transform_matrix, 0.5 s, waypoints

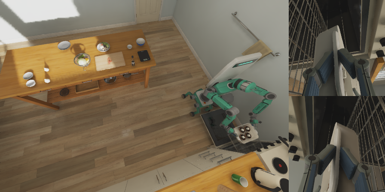R 710 -79 680, 88 47 -4, -3 -2 -100, 8. L 709 259 678, 87 -49 -5, 4 -2 100, 8. Base. Camera 298 -1396 2128, -35 14 -93, 28 96 4
right matrix: 0.472 -0.033 0.881 0.710 -0.881 -0.024 0.472 -0.079 0.006 -0.999 -0.040 0.680; gripper: 0.008
left matrix: 0.486 0.043 0.873 0.709 0.874 -0.020 -0.486 0.259 -0.003 0.999 -0.047 0.678; gripper: 0.008
base: 0.000 0.000 0.000

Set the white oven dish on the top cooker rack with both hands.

right matrix: 0.473 -0.029 0.880 0.795 -0.881 -0.024 0.473 -0.046 0.008 -0.999 -0.037 0.651; gripper: 0.001
left matrix: 0.470 0.035 0.882 0.795 0.883 -0.023 -0.469 0.293 0.004 0.999 -0.042 0.651; gripper: 0.000
